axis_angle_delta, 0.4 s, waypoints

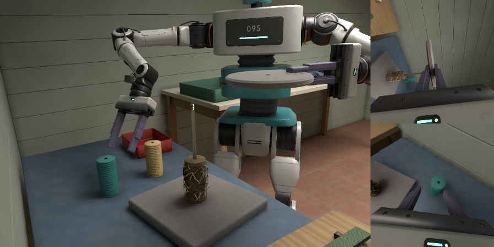R 542 -352 145, 61 -11 -78, -18 -98 0, 74. L 554 141 364, 59 -81 0, 0 0 100, 16. Base. Camera 1274 136 461, -90 -33 -28, -33 94 -5

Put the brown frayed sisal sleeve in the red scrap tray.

right position: -0.7 14.0 3.0; rotation: 0.00 0.02 1.00 19.9; gripper: 10.0
left position: 0.0 0.0 0.0; rotation: -0.75 -0.65 0.09 0.3; gripper: 0.6
base: 0.0 0.0 0.0
